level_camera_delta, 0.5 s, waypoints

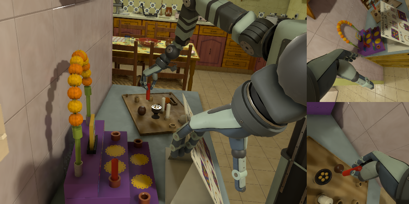R 14 465 1183, -1 100 0, -99 -1 -12, 9, tips 12 27 104, 18 46 105, 3 51 105, -10 43 102. L 102 236 314, 0 100 0, 65 0 -76, 81, tips 13 10 103, 18 -89 104, 3 -89 105, -11 -90 102. Base. Camera 614, 3 41 91, 100 -8 0

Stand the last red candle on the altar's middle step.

R448468388500500500491t502514495i499490496m501492497r500500500 L500500500500500500500 B500500500
